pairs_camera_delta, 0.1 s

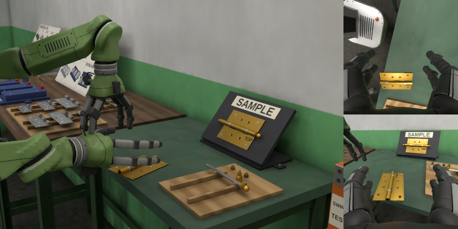R -93 70 940, 63 -3 77, 76 18 -62, 126, tips 18 -74 146, 18 74 147, -18 74 146, -18 -74 147. L -171 37 1104, 0 96 28, 67 -21 71, 104, tips 18 60 147, 18 -60 147, -18 -60 147, -18 60 147. Base. Camera 415, 0 -96 -28

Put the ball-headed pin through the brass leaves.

R: position x=+0 y=+0 z=+0 rotation rx=+0.1 ry=+0.0 rz=+0.0 thumb thumb_x=+0 thumb_y=+2 thumb_z=+0 index index_x=+0 index_y=-1 index_z=+0 middle middle_x=+0 middle_y=-2 middle_z=+0 ring ring_x=+0 ring_y=+1 ring_z=+0 | L: position x=+0 y=+0 z=+0 grip=+1 thumb thumb_x=+0 thumb_y=+0 thumb_z=+0 index index_x=+0 index_y=+0 index_z=+0 middle middle_x=+0 middle_y=+0 middle_z=+0 ring ring_x=+0 ring_y=+0 ring_z=+0 | base forward=+0 left=+0 turn_left=+0.0
